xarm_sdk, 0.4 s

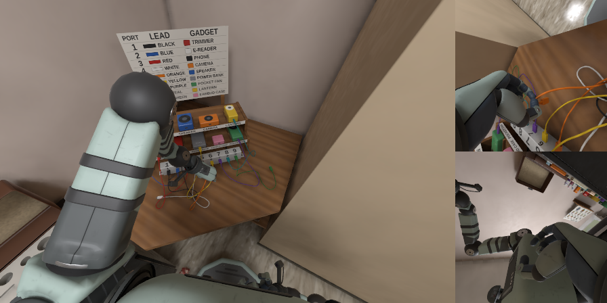R 151 -53 982, 33 26 91, -35 93 -14, 14, tips 15 21 91, 14 58 92, 6 36 62, -9 34 55. L 451 147 926, 33 15 -93, 8 98 19, 0, tips 14 -32 91, 16 -43 92, 6 -37 53, -9 -36 47. Base. Head 9 50. Camera 128 11 1512, 63 10 -77, 15 -99 0
right.set_servo_cartesian([150.5, -53.1, 982.0, -8.5, 23.3, 17.2])
right.set_gripper_position(144)
right.move_thumb(14.9, 20.9, 91.0)
right.move_index(14.3, 57.9, 91.7)
right.move_middle(5.6, 36.4, 62.2)
right.move_ring(-8.7, 34.0, 54.9)
left.set_servo_cartesian([451.3, 147.1, 926.5, 168.7, 17.9, 171.9])
left.set_gripper_position(0)
left.move_thumb(14.2, -32.2, 91.0)
left.move_index(15.8, -42.9, 92.4)
left.move_middle(5.5, -37.4, 52.9)
left.move_ring(-8.8, -36.0, 47.1)
base.move(0.0, 0.0, 0.0)
head.move(8.8, 50.1)

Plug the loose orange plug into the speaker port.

right.set_servo_cartesian([150.9, -53.3, 981.9, -8.5, 23.3, 17.2])
right.set_gripper_position(148)
right.move_thumb(15.4, 20.2, 91.0)
right.move_index(14.1, 57.3, 91.7)
right.move_middle(5.6, 36.9, 61.8)
right.move_ring(-8.7, 34.0, 54.4)
left.set_servo_cartesian([452.6, 86.2, 883.2, 178.8, 15.1, 170.6])
left.move_thumb(16.0, -43.0, 84.5)
left.move_index(18.8, -32.1, 84.7)
left.move_middle(5.5, -37.5, 52.8)
